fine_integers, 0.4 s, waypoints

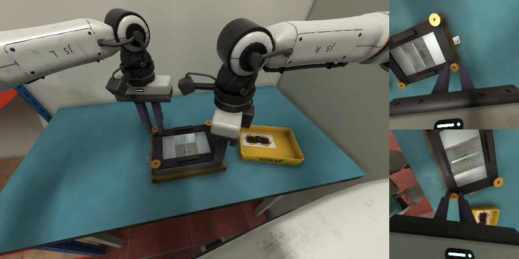R 331 -173 74, 0 0 -100, 79 -62 0, 23. L 480 -27 73, 0 0 -100, 39 92 0, 24. Base. Camera 144 -28 406, 64 -24 -73, -36 -93 0
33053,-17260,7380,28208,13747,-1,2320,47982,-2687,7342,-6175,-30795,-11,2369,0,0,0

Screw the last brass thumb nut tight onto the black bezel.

33053,-17260,7180,29444,10852,-17,1356,47974,-2700,7340,-7970,-30391,-10,3370,-1,0,0
